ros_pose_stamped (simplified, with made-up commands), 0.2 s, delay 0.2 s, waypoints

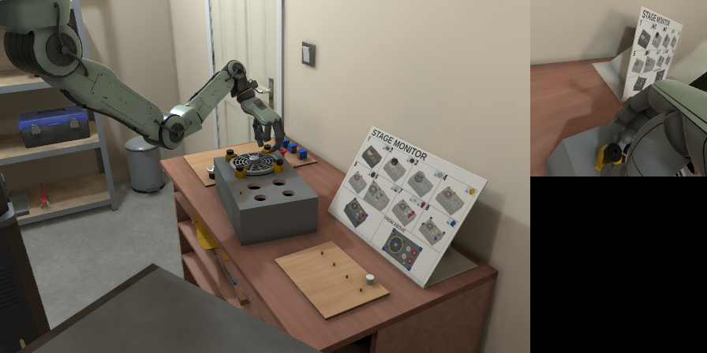R 722 135 164, 1 0 -100, 33 -94 0, 40, tips 19 27 148, 32 86 150, 8 86 150, -13 50 73. Base. Camera -68 -1046 747, 49 75 -45, 83 -56 -2
pose: {position: {x: 0.7219, y: 0.1347, z: 0.1640}, orientation: {x: 0.986, y: 0.167, z: 0.007, w: 0.001}}
gripper: {position: 0.0395}
thumb: {thumb_x: 0.0186, thumb_y: 0.0271, thumb_z: 0.1483}
index: {index_x: 0.0318, index_y: 0.0856, index_z: 0.1497}
middle: {middle_x: 0.0076, middle_y: 0.0859, middle_z: 0.1499}
ring: {ring_x: -0.0134, ring_y: 0.0503, ring_z: 0.0731}
base: {forward: 0.0000, left: 0.0000, turn_left: 0.000}

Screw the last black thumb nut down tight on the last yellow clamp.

pose: {position: {x: 0.7211, y: 0.1360, z: 0.1629}, orientation: {x: 0.986, y: 0.167, z: 0.004, w: 0.001}}
gripper: {position: 0.0366}
thumb: {thumb_x: 0.0193, thumb_y: 0.0275, thumb_z: 0.1488}
index: {index_x: 0.0311, index_y: 0.0838, index_z: 0.1504}
middle: {middle_x: 0.0086, middle_y: 0.0850, middle_z: 0.1499}
ring: {ring_x: -0.0133, ring_y: 0.0482, ring_z: 0.0793}
base: {forward: 0.0002, left: 0.0000, turn_left: 0.001}
